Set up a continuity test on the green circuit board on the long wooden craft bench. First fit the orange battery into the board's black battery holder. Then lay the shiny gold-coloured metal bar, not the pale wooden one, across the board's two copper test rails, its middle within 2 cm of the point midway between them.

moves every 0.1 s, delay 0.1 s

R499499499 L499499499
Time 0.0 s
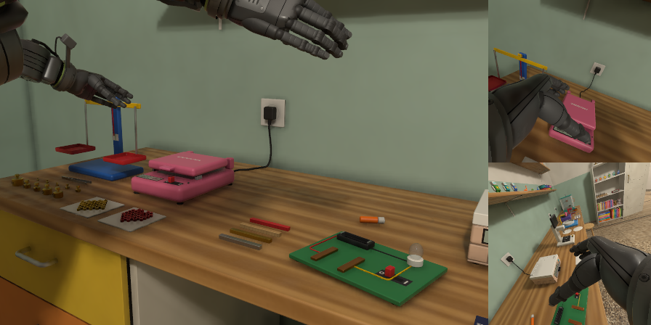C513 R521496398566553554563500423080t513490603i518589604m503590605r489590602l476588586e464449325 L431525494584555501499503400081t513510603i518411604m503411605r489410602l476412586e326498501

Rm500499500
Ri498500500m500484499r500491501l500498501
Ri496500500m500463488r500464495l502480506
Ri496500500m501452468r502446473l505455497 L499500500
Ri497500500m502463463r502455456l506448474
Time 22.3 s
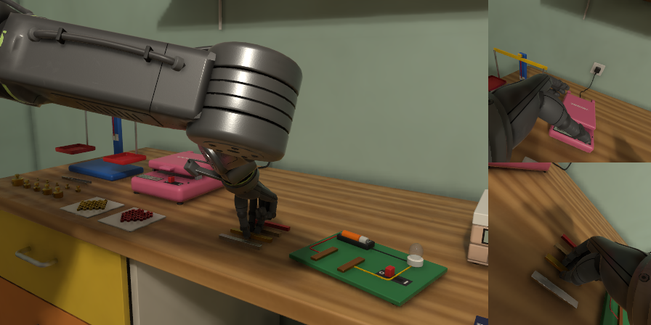C513 R502582440500600499556501583008t513529605i520549607m505549606r491534555l482532550e498513350 L430525494584555501499502400081t513510603i518411604m503411605r489410602l476412586e326498501

Rt500509497i499495498m500498498r500500499l501501499
Rt501514495i498494497m500496497r500500497l501500498
Rt501513496
Rm499494498l501500498
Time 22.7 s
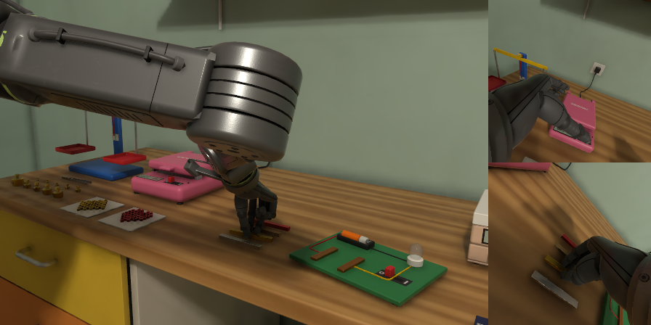C513 R502582440500600499556501583006t512529605i520548606m506549605r491534554l482533549e498513350 L431526494584555501499502400081t513510603i518411604m503411605r489410602l476412586e326498501

Ri499493497r500500498l501500498
Rr500500498
Rt502512496r500500498l500500498
hold
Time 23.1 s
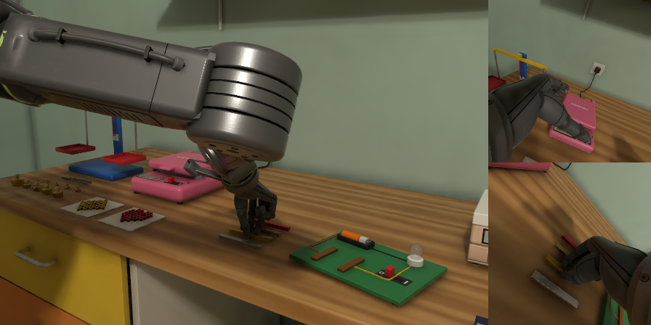C513 R502582440500600498556501583005t512530605i520548606m505548605r492534552l483533547e498513350 L431525494584555501499502400081t513510603i518411604m503411605r489410602l476412586e326498501

Rr500500498l500500498
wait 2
R499496498r500501498l500501499
R499492498
R501484498
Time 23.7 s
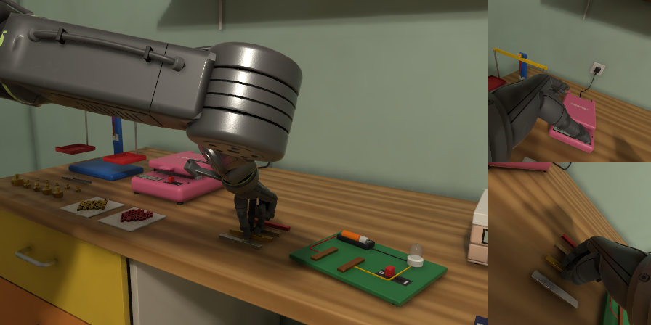C513 R502582440500600498556501583005t513530605i521547606m505548605r492534549l482533544e498513349 L431526494584555501499502400081t513510603i518411604m503411605r489410602l476412586e326498501

R503479496
R510475490500501499500
R518476483500502499500t502512496r500501499l500501499
R528480475499504500500
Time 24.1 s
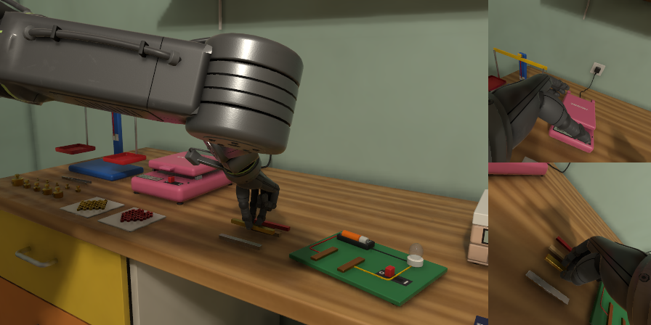C513 R504576438500600498556501583005t513530605i521547606m505548606r492535548l482534544e498511347 L431525494584555501499502400081t513510603i518411604m503411605r489410602l476412586e326498501

R534486468499507500500
R539490465500509500500
R540495463500510500500
R540498463500510500500
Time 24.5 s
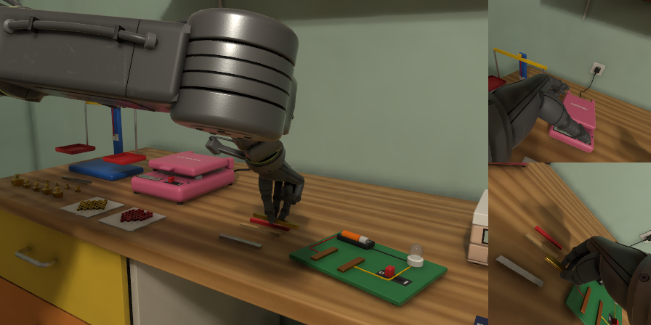C513 R515570429500600498561502579005t513530605i521547606m505548606r492535547l482535543e495507338 L431525494584555501499502400081t513510603i518411604m503411605r489410602l476412586e326498501

R540501463499510500500
R537504466499510499500
R532507471499509499500
R524511477
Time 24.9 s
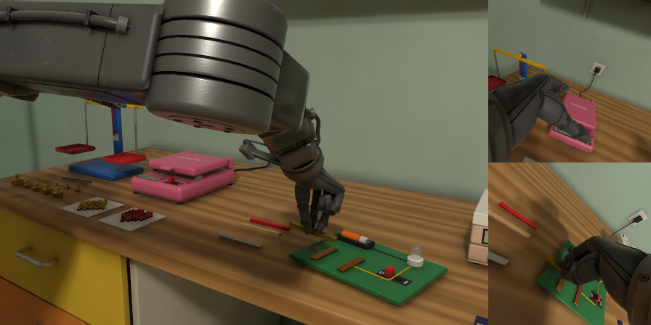C513 R529570416499600497570502571005t513530605i521547606m505548606r492535547l482535543e492504331 L431525494584555501499503400081t513510603i518411604m503411605r489410602l476412586e326498501

R517514484
R509514491
R503511496
R500508499
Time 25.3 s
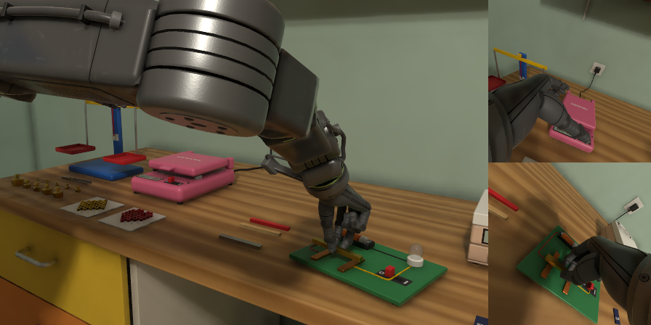C513 R536575409500600497574502567005t513530605i521547606m505548606r492535547l482535543e492504330 L431525494584555501499503400081t513510603i518411604m503411605r489410602l476412586e326498501

R498505499
R498502500
hold
R499500500
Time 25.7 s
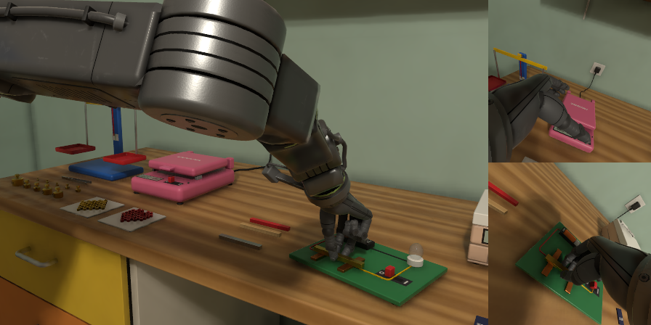C513 R536578409500600497574502567005t513530605i521547606m505548605r492535547l482535543e492505330 L431525494584555501499503400081t513510603i518411604m503411605r489410602l476412586e326498501

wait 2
Rt502506499i499496499m500497499
Rt500501500i500501500m500500501
Rt500499500m500501500
Rt500499500i500502500m500502500
Rt500498499i500502499m500502499
Rt500497500i500503500m500503500
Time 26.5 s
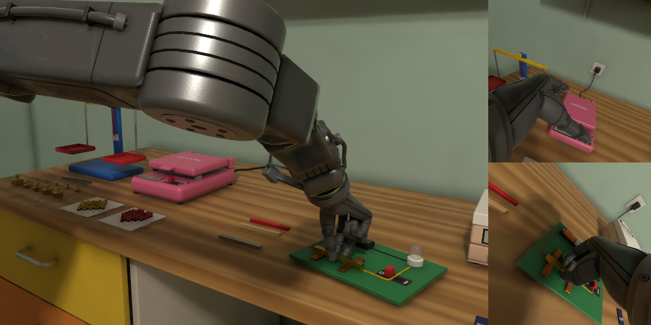C513 R536578409500600497574502567009t513528605i521549606m505549606r492535547l482535543e492505330 L431526494584555501499502400081t513510603i518411604m503411605r489410602l476412586e326498501

Rt500495500i500506500m500505500r500500502l500500502
Rt500497500r500499503l500499503
Rr500497504l500498505
Ri499501500r500499505
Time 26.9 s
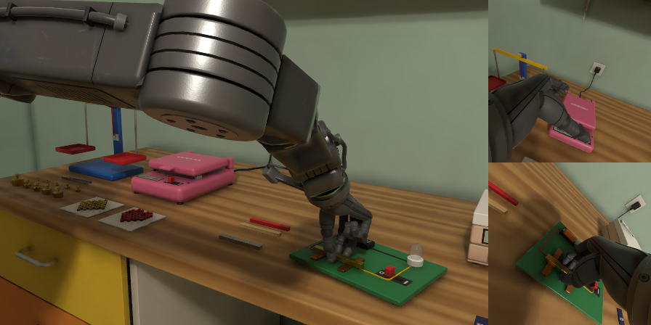C513 R536578409500600497574502567017t513524605i521554606m505554606r492535549l482534544e492505330 L431525494584555501499503400081t513510603i518411604m503411605r489410602l476412586e326498501

Rl500500503
Rr500501503l501500501
R499496500r500500502l501500501
R498491500r500500502
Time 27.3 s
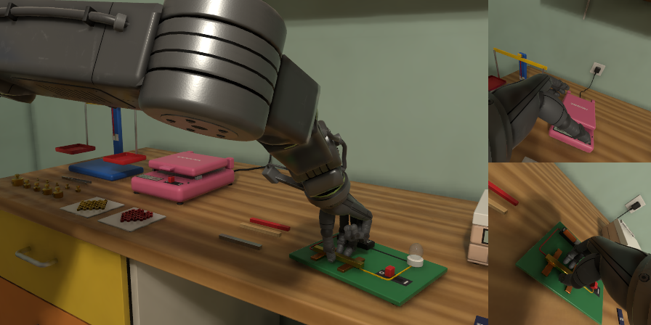C513 R536578409500600497574502567018t513524605i520555606m505555606r492534554l482533548e492505330 L431525494584555501499503400081t513510603i518411604m503411605r489410602l476412586e326498501

R498484499501500499500t500497500i500503500m500503500l500500501
R497476498502500498500l500500501
R496468497504500496500t500495500i500504500m500505500
R495462496508500493500i500504500
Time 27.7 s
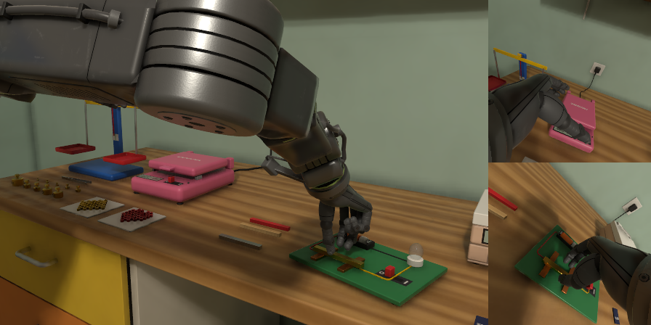C513 R536573409501600498574501567022t513522605i520557606m505557606r492534555l482533549e491504328 L431526494584555501499503400081t513510603i518411604m503411605r489410602l476412586e326498501

R494461495510500491500t500496500i500504500m500504500
R493464494511500491500t500496500i500504500m500504500e485491477
R492470494509500493500t500496500i500503500e487495480
R493477494507500495500t500495500i500504500m500504500
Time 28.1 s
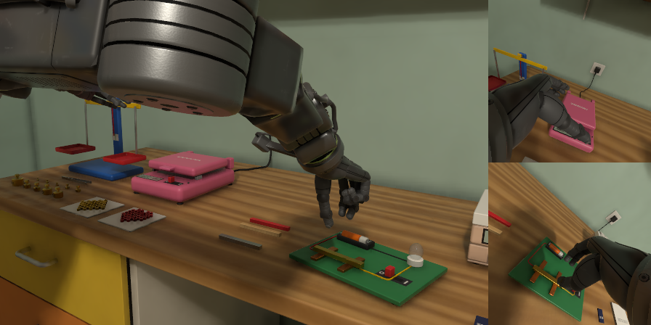C513 R535560408510599508573487567031t512517605i520562606m505562606r492534556l482533550e486499321 L431525494584555501499503400081t513510603i518411604m503411605r489410602l476412586e326498501

R495484496504500497500
hold
hold
hold
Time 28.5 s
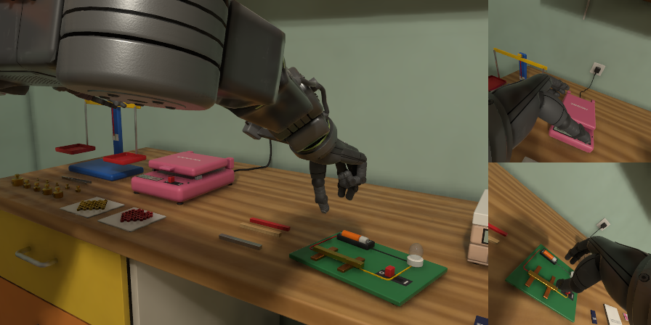C513 R534554406515598514573479566040t512513605i520565606m505565606r492534556l482533550e483498317 L431525494584555501499503400081t513510603i518411604m503411605r489410602l476412586e326498501

hold
hold
hold
hold
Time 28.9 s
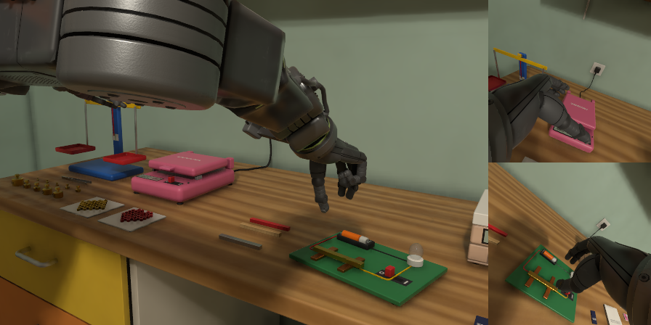C513 R534554406515598514573479566040t512513605i520565606m505566606r492534556l482533550e483498316 L431525494584555501499503400081t513510603i518411604m503411605r489410602l476412586e326498501

hold
hold
hold
hold
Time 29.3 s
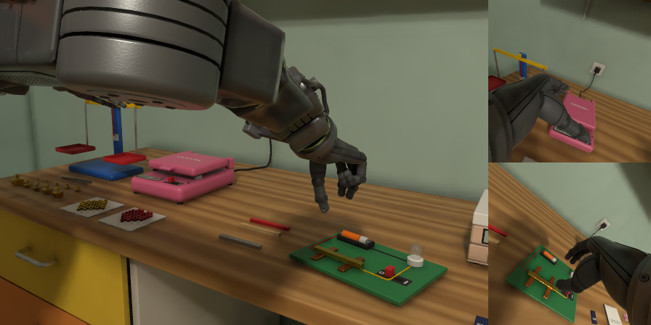C513 R534554406515598514573479566040t512513605i520565606m505566606r492534556l482533550e483498316 L431525494584555501499503400081t513510603i518411604m503411605r489410602l476412586e326498501

done
